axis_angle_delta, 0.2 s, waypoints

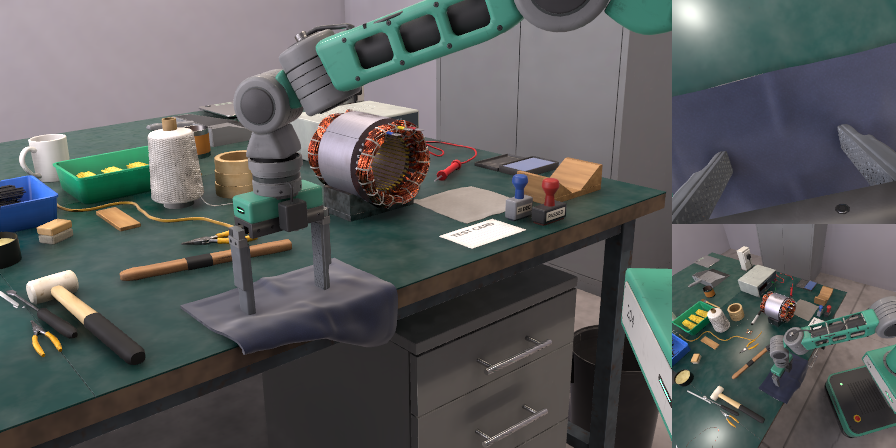R 617 -113 775, -1 0 -100, -71 -71 0, 108. Camera 382 785 1194, 17 -93 -33, -99 -16 -5

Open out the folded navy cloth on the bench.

position: 1.2 -0.3 -0.4; rotation: -0.61 -0.45 -0.65 1.3; gripper: 10.9
